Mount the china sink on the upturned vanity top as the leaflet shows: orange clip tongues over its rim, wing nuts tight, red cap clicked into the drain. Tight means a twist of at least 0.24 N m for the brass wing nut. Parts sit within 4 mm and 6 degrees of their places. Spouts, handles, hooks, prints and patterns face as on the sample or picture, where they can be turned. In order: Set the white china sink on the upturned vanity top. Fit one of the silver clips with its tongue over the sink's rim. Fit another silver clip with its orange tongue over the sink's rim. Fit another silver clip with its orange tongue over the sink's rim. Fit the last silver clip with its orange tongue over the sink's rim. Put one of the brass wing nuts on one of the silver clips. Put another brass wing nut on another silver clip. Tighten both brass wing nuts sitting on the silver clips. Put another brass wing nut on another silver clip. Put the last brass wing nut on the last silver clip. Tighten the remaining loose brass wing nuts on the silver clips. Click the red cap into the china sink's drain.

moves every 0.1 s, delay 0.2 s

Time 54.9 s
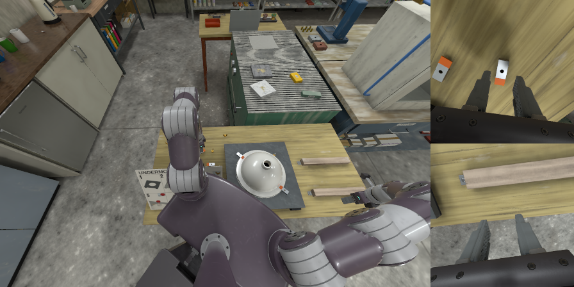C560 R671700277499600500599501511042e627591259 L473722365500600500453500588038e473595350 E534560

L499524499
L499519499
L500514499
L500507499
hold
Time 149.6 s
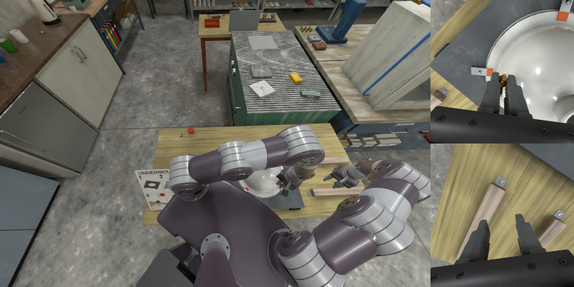C560 R656701300499600499434500575043e617593273 L589699297499600500431499572013e552582293 E534560

L515529496500498499500
L505523498500499499500
L500515499
L499507500
hold
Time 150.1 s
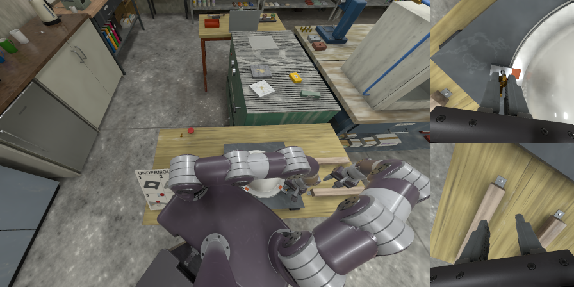C560 R656701300499600499434500575043e616593273 L602714295499600500426499568013e556604291 E534560

hold
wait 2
L498499500
L497499501
hold
L497499500
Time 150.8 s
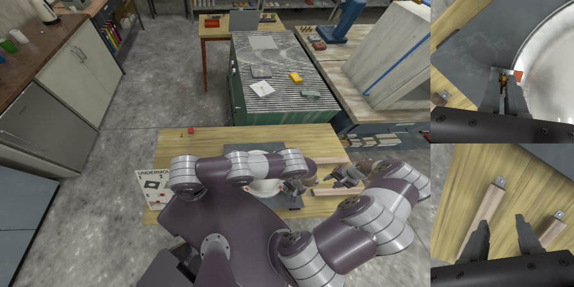C560 R656701300499600499434500575043e617593273 L602716295500600500426500568013e556606291 E534560

hold
hold
hold
L499501500
L499503500
L498505500
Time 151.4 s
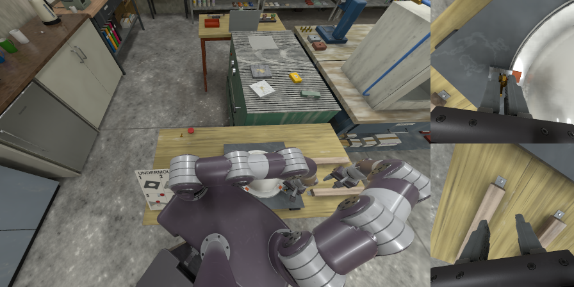C560 R656701300499600499434500575043e617593273 L602716295500600500426500568013e556605291 E534560

L498505499
L499505499
L499503500
hold
hold
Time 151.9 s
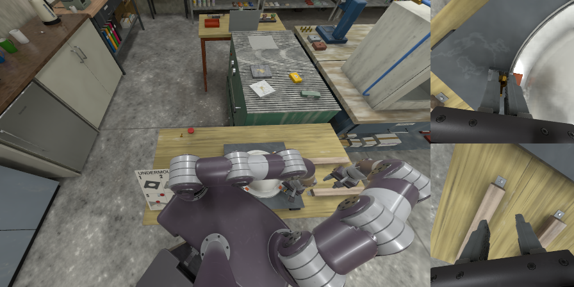C560 R656701300499600499434500575043e617593273 L602719295500600500426500568013e556608291 E534560

hold
L499499500
hold
hold
hold
hold
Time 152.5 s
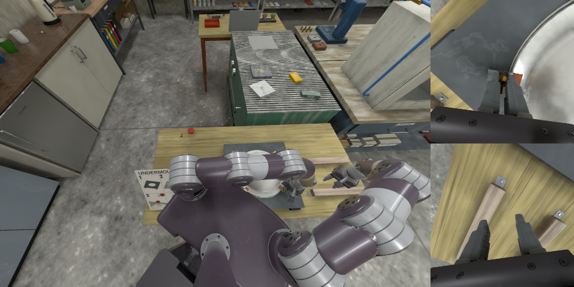C560 R657701300499600499434500575043e617593273 L602719295500600500426500568013e556608291 E534560

hold
hold
hold
L498499500500500500514
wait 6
L499495499
L499489499500500499504
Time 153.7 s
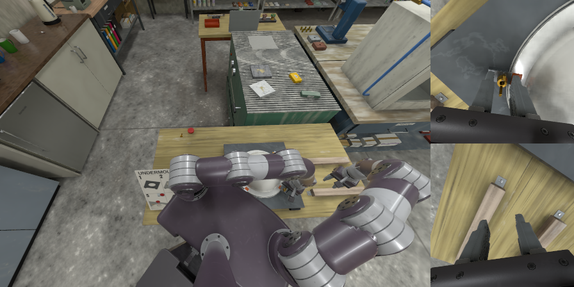C560 R656701300499600499434500575043e617593273 L602719295500600500426500568027e556608291 E534560

L493480498
L484471496500499500500
L471467494500498500500
L458468491500497500500
L450470491500496501500
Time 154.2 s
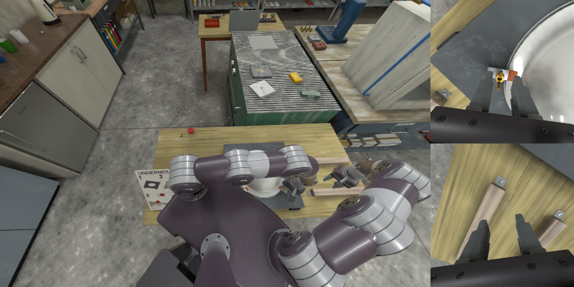C560 R656701300499600499434500575043e616593273 L599712295501600500426500567031e555599291 E534560

L448471491500496501500
L447473497500497501500
L447477504500497501500
L446481512500496501500
L445483516500496501500
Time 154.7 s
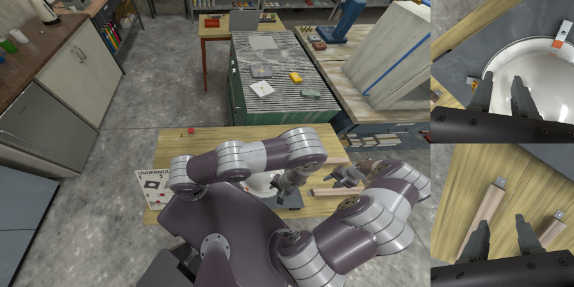C560 R656701300499600499434500575043e617593273 L579698291501600500422501563031e548574289 E534560

L445483518500496501500
L445483518500497501500
L448486522500497501500
L451489528500496501500
L454492535500496501500
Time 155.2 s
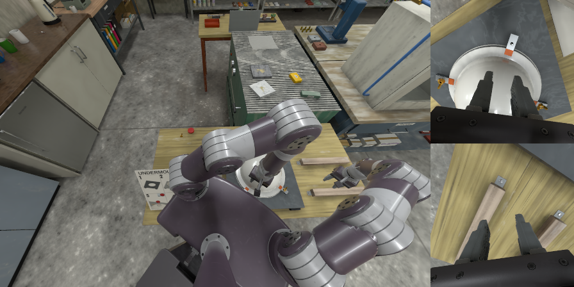C560 R657701300499600499434500575043e617593273 L549687299501600500418501558031e538561297 E534560

L457494539500496501500
L458496541500497501500
L458496542501497501500
L458497542501496500500
L458497541501496500500
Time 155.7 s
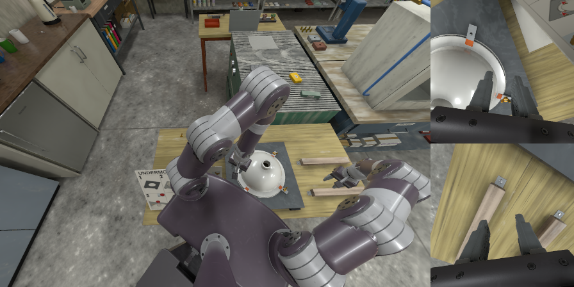C560 R657701300499600499434500575043e617593273 L526684317501600499415501553031e524556316 E534560

L458500541501496501500
L459503543501496501500
L460506543501496501500
L461507543501497501500
L467506536500497501500
